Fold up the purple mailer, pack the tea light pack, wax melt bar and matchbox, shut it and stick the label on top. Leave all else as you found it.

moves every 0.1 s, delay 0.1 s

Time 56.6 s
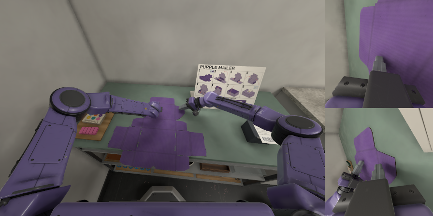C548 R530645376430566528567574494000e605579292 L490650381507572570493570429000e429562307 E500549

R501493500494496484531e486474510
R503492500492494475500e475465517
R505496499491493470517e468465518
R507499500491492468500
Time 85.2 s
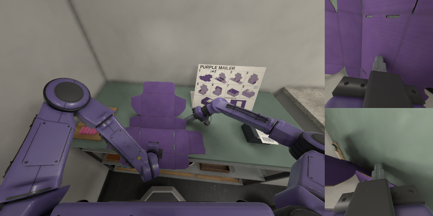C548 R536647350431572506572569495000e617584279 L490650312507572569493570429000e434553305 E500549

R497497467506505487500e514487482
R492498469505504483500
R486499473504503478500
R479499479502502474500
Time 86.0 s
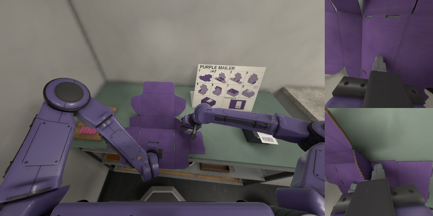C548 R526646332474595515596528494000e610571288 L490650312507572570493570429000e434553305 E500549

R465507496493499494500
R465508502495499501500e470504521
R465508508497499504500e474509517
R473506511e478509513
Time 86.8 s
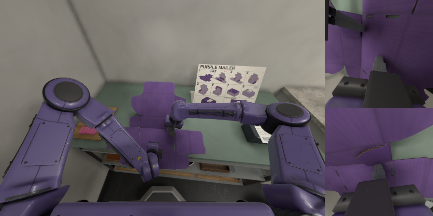C548 R511648333481598507598520493000e597570297 L490650312507572569493570429000e434553305 E500549

R555488485498500493500e537490474
R557491484496499492500e535493473
R557494481495499492500e533495471
R556499479495500493500e532498469
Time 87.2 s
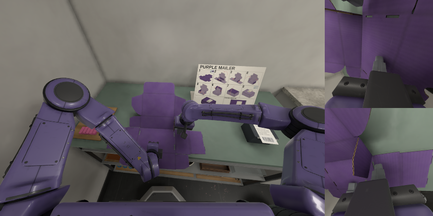C548 R526645328487599506599514493000e606568291 L490650312507572570493570429000e434553305 E500549

R556503479495502494500e532500466
R556509481496504495500e532505463
R556513483497506495500e528508463
R556517485498506495500e526511462
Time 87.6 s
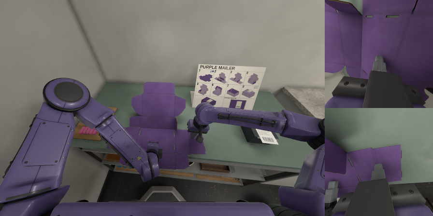C548 R546645320494600501599506491000e620568276 L490650312507572570493570429000e434553305 E500549

R553518486499507495500e524512461
R541517489499505496500e517508471
R525515493499503497500e509508483
R512510497e503504494
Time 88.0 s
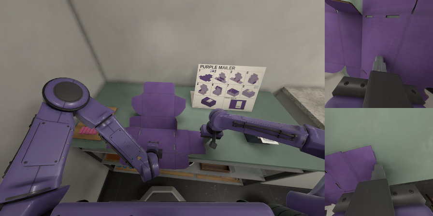C548 R562651315499600500599501484000e626572265 L490650312507572570493570429000e434553305 E500549

Re501503498
hold
hold
hold
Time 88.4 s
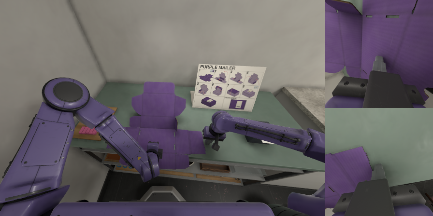C548 R564651314500600500599500483000e627572265 L490650312507572570493570429000e434552305 E500549

R497502502
R494501502
R491501502
R492501502
R494501502
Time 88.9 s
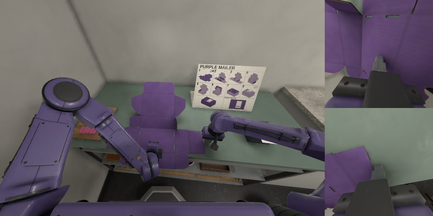C548 R563651315500600500599500483000e626571266 L490650313507571570493570429000e434552305 E500549

R496501502
R497500502
R497498502
R497497502498500501500
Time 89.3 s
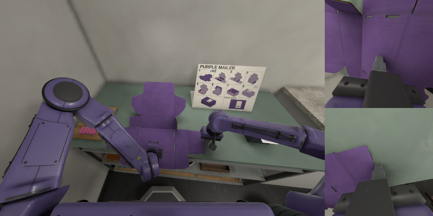C548 R561651315500600500599499483000e625571268 L490650312506572570493570429000e433552305 E500549

R497496502496500501500
R497497502492500501500
R497497502488500501500
R496497502485500502500
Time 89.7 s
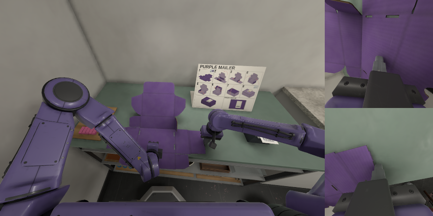C548 R561650315500600494599499484000e623570270 L490650312506572570493570429000e433552305 E500549

R496497502484500502500
R495497501485499502500
R495498501487497502500
R495498501491497502500
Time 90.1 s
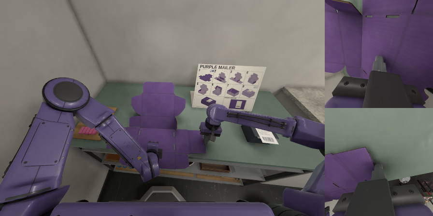C548 R561649315500597477599497485000e619568276 L489650312506572570493570429000e433552305 E500549

hold
hold
hold
hold
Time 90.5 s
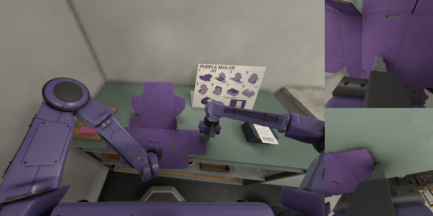C548 R560649315500596471599497488000e618568278 L489650312506572570493570429000e433552305 E500549

R496500502499495506500
R495499502499491511500
R495497502499490516500
R495496502500493518500
R495496502501496520500e515512479
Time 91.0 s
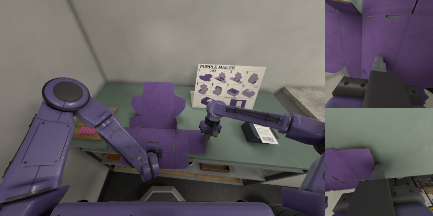C548 R560648315494595470600505496000e620569276 L489650312506572570493570429000e433552305 E500549

R494495502502498519500e514512479
R489490502505503516500
R483485502508507510500
R476480502511509502500
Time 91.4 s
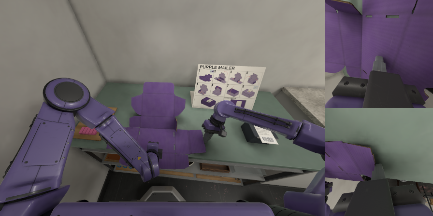C548 R559646315474593473596527498000e625573268 L489650313506572570493570429000e433553305 E500549

R471479503512507495500
R466482502511504488500
R467487503510502484500 L501508500497501499500
R475490502508501486500
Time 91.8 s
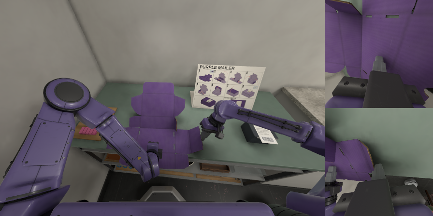C548 R550639316479597487598520494000e623569271 L490650313506571570493570429000e434553305 E500549

R486491502506501489500
R504484500506501489500
R518476500507501488500e504490492
R519478500506500491500e506492489 L501507500
